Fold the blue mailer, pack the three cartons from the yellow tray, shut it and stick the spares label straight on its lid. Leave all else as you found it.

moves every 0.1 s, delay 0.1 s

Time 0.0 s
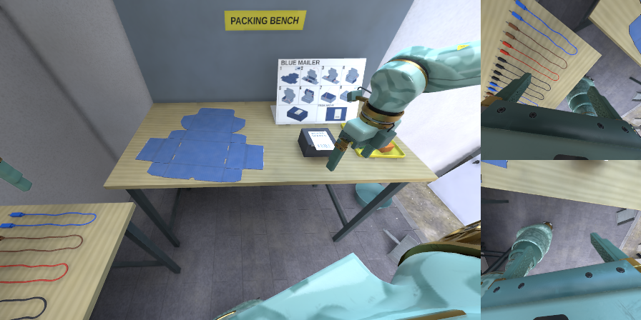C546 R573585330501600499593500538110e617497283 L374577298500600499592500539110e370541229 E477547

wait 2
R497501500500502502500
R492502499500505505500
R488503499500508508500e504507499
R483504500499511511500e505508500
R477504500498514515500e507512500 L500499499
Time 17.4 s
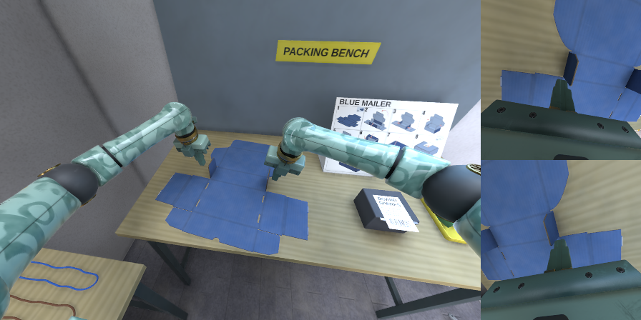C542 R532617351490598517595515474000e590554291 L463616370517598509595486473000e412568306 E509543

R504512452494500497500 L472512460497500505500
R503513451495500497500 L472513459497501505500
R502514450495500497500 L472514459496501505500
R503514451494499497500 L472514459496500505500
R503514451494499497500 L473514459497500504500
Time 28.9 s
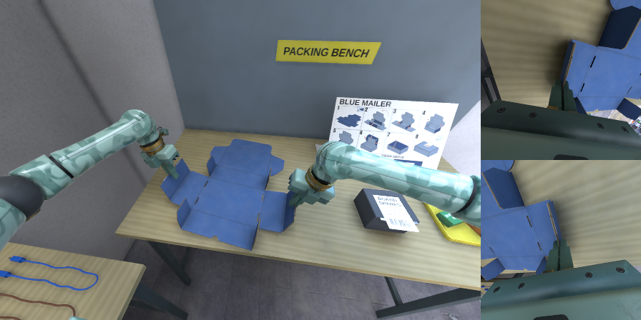C542 R542619328476597507593525474001e611556278 L442618356524597493593475474002e394566297 E509543

R483478503499500498500 L517479495501500502500
R480479504499499497500 L520480494501500502500
R476481505498499497500 L523482493501500503500
R473485506498500497500 L526485492501501503500
R472489507498500497500 L529489492501501503500
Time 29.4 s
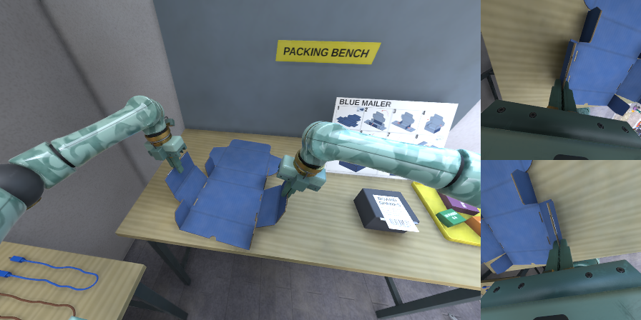C542 R534608330482598506594518473001e603549285 L450608354518598495595481474002e396561300 E509543

R471493507498499497500 L530493491501500503500
R469497507498499496500 L530498491502500504500
R473500505498500496500 L525500492502500504500e517503509
R496501499500500501500 L503499499501501500500
R520501493501499507500 L480499505498500494500
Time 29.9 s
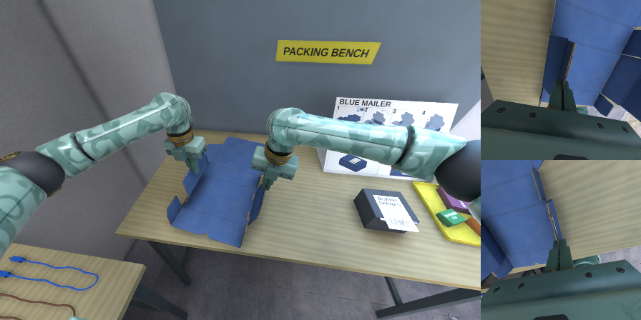C542 R520605334492600503596508472001e586543294 L464605350509600498596491473002e404559306 E509543

R534504490502499512500 L467503509497500488500
R535507490503500513529 L465507510496500486528
R525507492502500510500 L474508507497500490500
R514505496501500506500 L486507504499500495500
R508504498500500504500 L492504502500500497500
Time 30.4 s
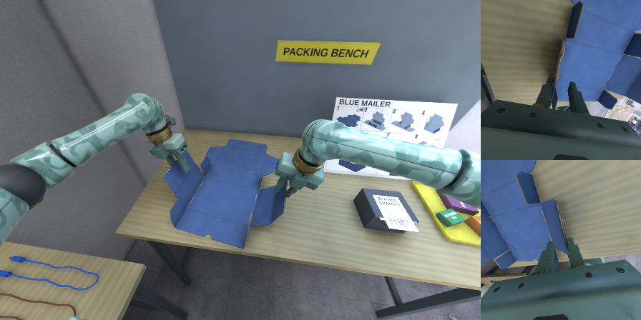C542 R533608330475597508593526474030e605550283 L451607354526596492593473473030e396562300 E509543

R506503498500500503500 L493503501499499497500
R504502498500500502500 L496501501
hold
L500500500
hold
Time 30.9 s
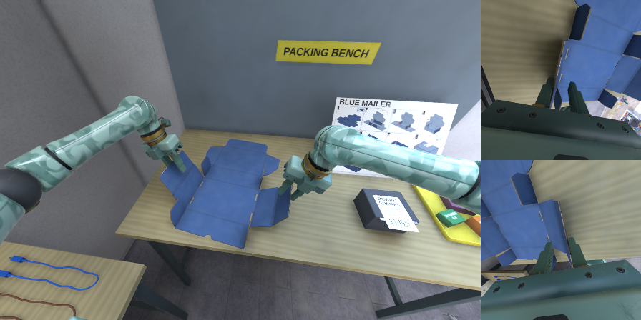C542 R536609329470595508592531474030e609553280 L448609355530595491592469474030e395563298 E509543

R499496500500500500540 L497497500500500500520
R494480501500500500540 L486484504
R488465500500499500540 L476470508501501500507
R484472496501493497511 L484472506502506500500
R484488491501486495500 L499482503503511500500
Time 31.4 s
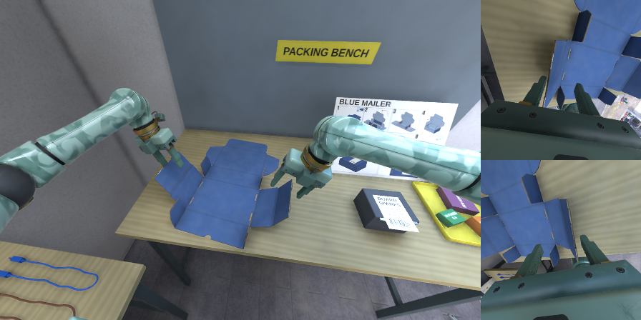C542 R533602330470595508592531474073e608548282 L443602357530595492591469473055e393559298 E509543

R484498489501483494500e484499511 L514492500504514500500
R484500489501483494500 L521496499505516500500
R484500489501483494500 L523497498505517500500
R484499488501483494500 L523497497506517500500
R484499488501483494500 L524497497506518500500
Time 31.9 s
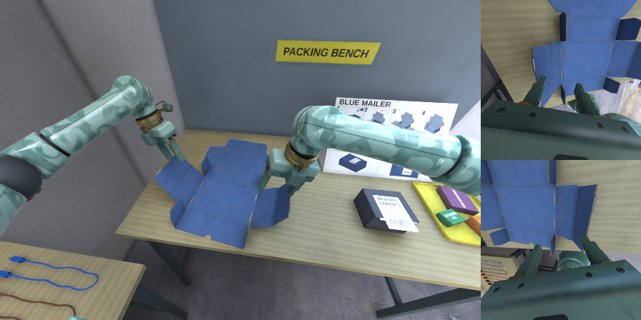C542 R525599325479598503598521503075e600545288 L449597357528596491581472449055e397558302 E509543

R484500489501483494500 L523497498505517500500
R483499489501483494500 L522499499505517500500
R483499489501483494500 L522502499505517500530
R484500489502483494500 L521506499505517500500
R485501489502483494525 L518511501505517501500e517513505
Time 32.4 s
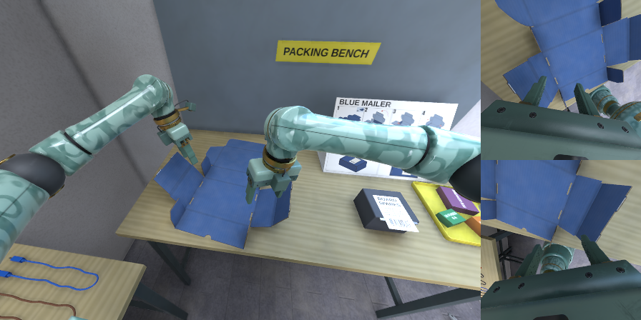C542 R516598319490599499594510534075e589543293 L461597357525596492560478423067e404560306 E509543

R487503490501483494500 L517516503505517501500
R489505491501483494500 L516519504504517501500
R491507492502483496500 L515520504504517500500
R493509492502482498500 L515522503505517501500
R496511492501482499500 L515522504505517501500
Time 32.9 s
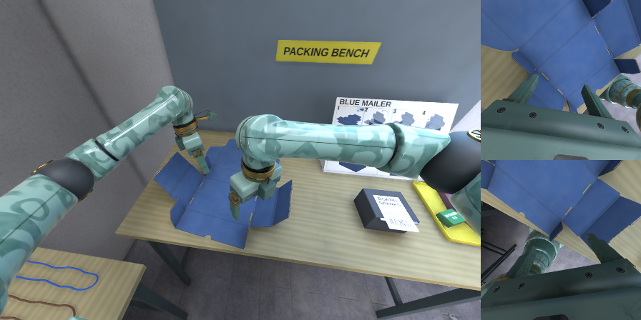C542 R510600315500600500580500560100e580542296 L469604358522597492535485408085e414567308 E509543

R498513493502482499500e498517499 L516521505505517501500
R498515494502482499500e498519498 L515521505505517501500
R498515494502482499500e498517498 L515522504505517501500
R499516493502482499500e499516498 L515523504505518501500
R499516494502483499500e499517497 L514524503504517501500
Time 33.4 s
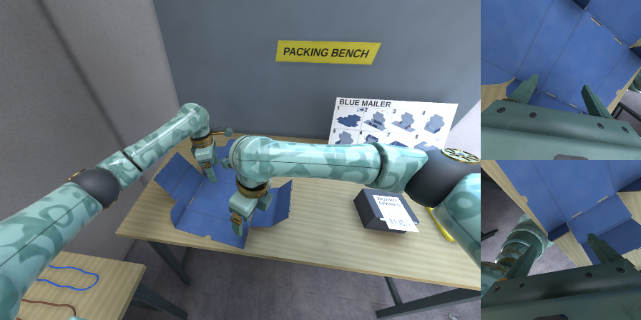C542 R508608311502600504553496585100e578551296 L478618361518598494500494400085e424574308 E509543

R499518495502484499500 L513529501504517500500
R499522496501485499500 L511533499504516499500
R501534500501491499500 L506528498502510499500
R502542505 L502516500501504500500
R502529504 L500507500
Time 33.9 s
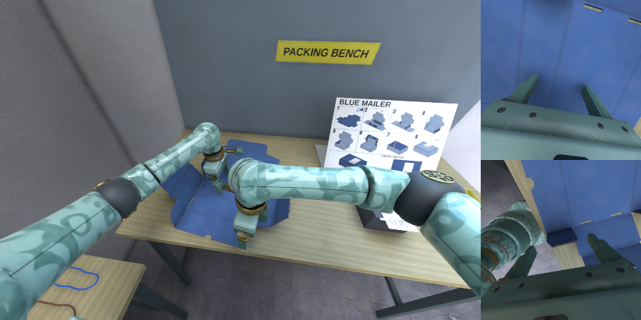C542 R507618309502600506528493596100e578562293 L484632361517598495473499404085e433580306 E509543

R500510501
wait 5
R500499500
hold
hold
R502498508 L501506500
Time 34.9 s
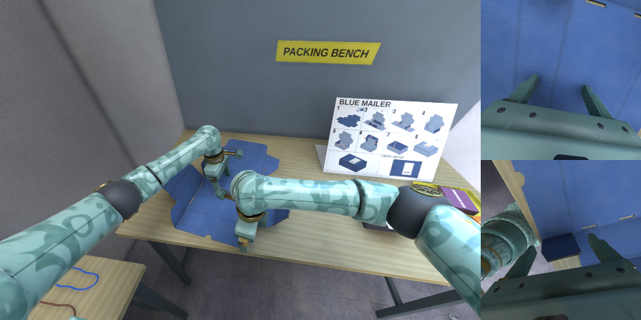C542 R508628310502600507528493596100e577567291 L484635362516599495471500404085e433580306 E509543

R504495516 L501511500
R504488518 L500512500
R504482517
R507479522 L500512499
R509480528
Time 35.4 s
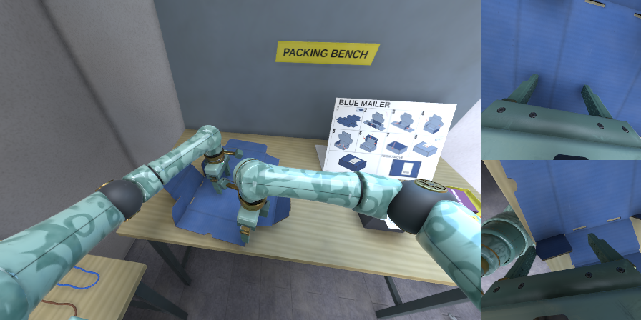C542 R509623317502600506528493596100e578563293 L484635363516599495472499404085e434580307 E509543

R511485535e499493503
R510491535
R506495522
R501498506
R496500488
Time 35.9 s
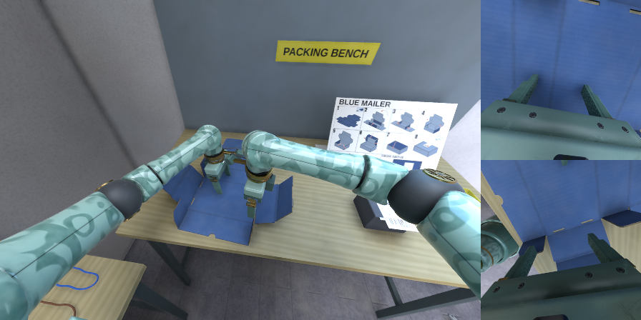C542 R513616330502600506528493596100e577559295 L484635362516599495472499404084e434580307 E509543

R490502475500500501460
R476505474501500503500
R461508478502499506500
R454508482502499508500
R454509483502499508500
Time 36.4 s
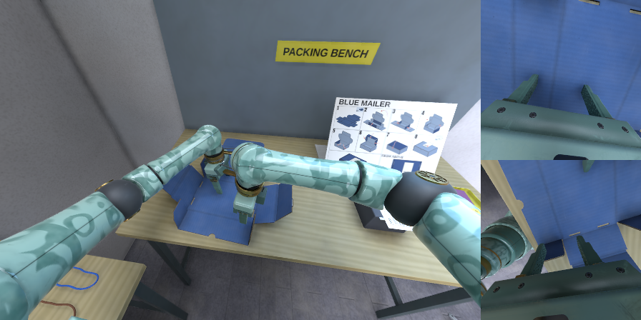C542 R504618320498600509528492596060e574561295 L484635362516599495472499404084e434580307 E509543

R456511489502500508500
R456514496502500509500e474522493
R455518504503499509500
R456521509504499509500
R456521512504499509500
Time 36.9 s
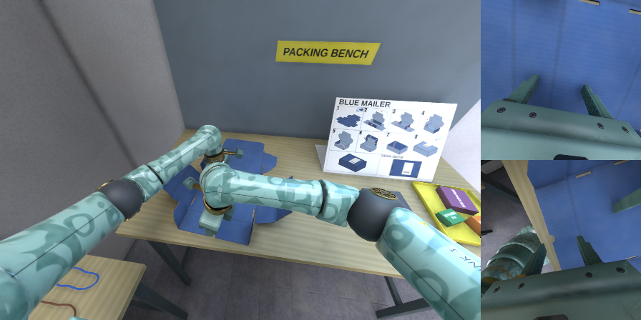C542 R482624315484598512528493596060e559571292 L484635362516599495472499404084e434580307 E509543

R460520512503499509500
R476512509502500506500
R491505505
hold
hold
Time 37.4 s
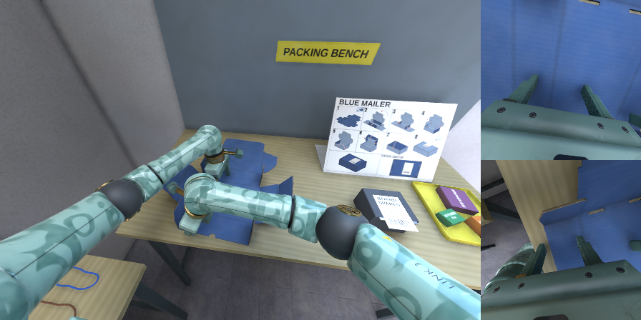C542 R463632320471594517528492596060e548577288 L485635362516599495472499404084e434580307 E509543

hold
hold
hold
R501502502
hold
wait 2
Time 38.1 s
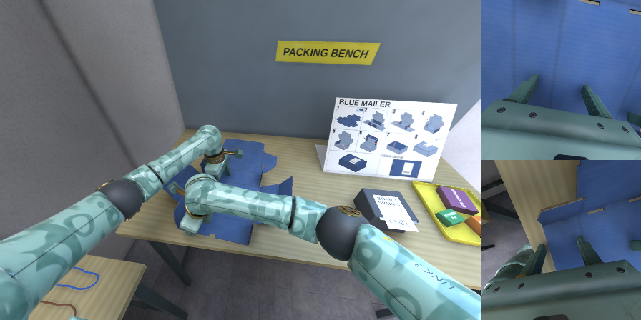C542 R464633320471594517528491596060e548577288 L484635362516599495472499404084e434580307 E509543

R522495499496498496535
R545491497492496492500
R556492496491496491500
R556495495493497490500
R555499492495498489500
